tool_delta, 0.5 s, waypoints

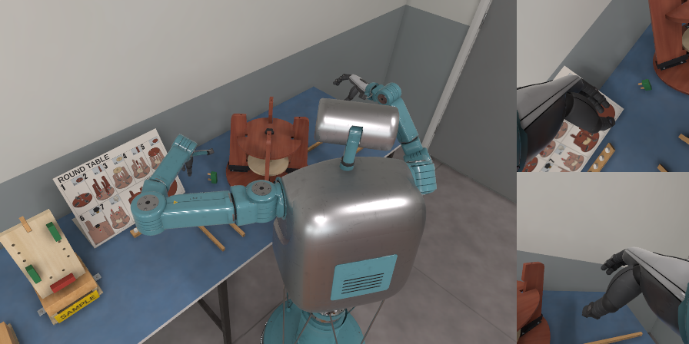R 340 837 1326, -59 74 31, -14 -47 87, 81, tips 15 -2 124, 21 95 126, 4 94 125. L -250 998 1034, 4 100 -1, 43 -3 -90, 20, tips 15 -29 124, 21 -65 126, 4 -64 126. Base. Camera 1216, 1 70 72, 100 -2 0

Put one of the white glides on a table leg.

R500500500500500500499t500500500i500500500m500500500 L327516592502499434500t500500500i500500500m500500500
